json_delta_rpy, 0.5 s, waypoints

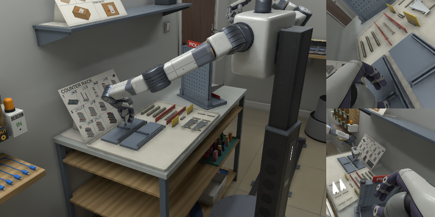R 381 -331 517, -21 35 -91, 72 69 9, 13, tips 15 33 124, 24 61 125, 7 61 125, -10 40 66, -22 39 59. L 557 394 64, 3 0 -100, -22 98 -1, 26, tips 15 -26 124, 24 -67 125, 6 -68 126, -10 -40 66, -21 -39 60. Base. Camera -597 1359 791, 62 -67 -40, -74 -67 -2

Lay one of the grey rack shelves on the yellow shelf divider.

{"right": {"position": {"x": -0.2, "y": -0.9, "z": 0.5}, "rotation": {"roll": 0.0, "pitch": 0.3, "yaw": -0.4}, "thumb": {"thumb_x": -0.4, "thumb_y": -0.7, "thumb_z": 0.1}, "index": {"index_x": 0.0, "index_y": -0.1, "index_z": 0.0}, "middle": {"middle_x": 0.0, "middle_y": 0.2, "middle_z": 0.0}, "ring": {"ring_x": 0.0, "ring_y": -0.1, "ring_z": 0.0}, "little": {"little_x": 0.7, "little_y": -0.6, "little_z": -0.8}}, "left": {"position": {"x": -0.5, "y": 0.3, "z": -31.7}, "rotation": {"roll": 0.5, "pitch": 0.2, "yaw": -0.1}, "thumb": {"thumb_x": 0.2, "thumb_y": 0.0, "thumb_z": 0.1}, "index": {"index_x": 0.1, "index_y": 0.0, "index_z": 0.7}, "middle": {"middle_x": 0.0, "middle_y": 0.6, "middle_z": -0.5}, "ring": {"ring_x": -0.1, "ring_y": -0.1, "ring_z": 0.1}, "little": {"little_x": 0.6, "little_y": -0.1, "little_z": -0.5}}}
